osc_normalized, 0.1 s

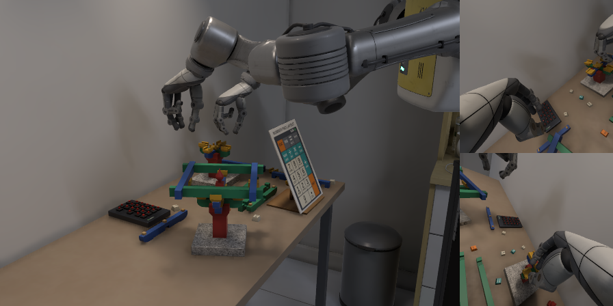R 570 -242 963, -1 5 -100, 98 18 0, 13, tips 16 36 134, 26 66 135, 7 65 135, -11 44 71. L 675 29 1043, -1 0 -100, -82 57 0, 25, tips 15 -30 134, 26 -71 136, 7 -72 136, -11 -43 71. Base. Camera 540 1076 1288, 2 -96 -29, -100 -2 0

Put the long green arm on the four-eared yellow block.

[-0.017, 0.028, -0.017, 0.011, 0.013, 0.115, 0.80, -0.001, -0.053, 0.021, 0.006, 0.023, 0.015, 0.000, 0.034, 0.015, 0.000, 0.000, 0.029, 0.000, 0.000, 0.000, 0.000, 0.000, 0.000, 0.51, 0.000, 0.000, 0.000, 0.000, 0.000, 0.000, 0.000, 0.000, 0.000, 0.000, 0.000, 0.000, 0.000, 0.000, 0.000]
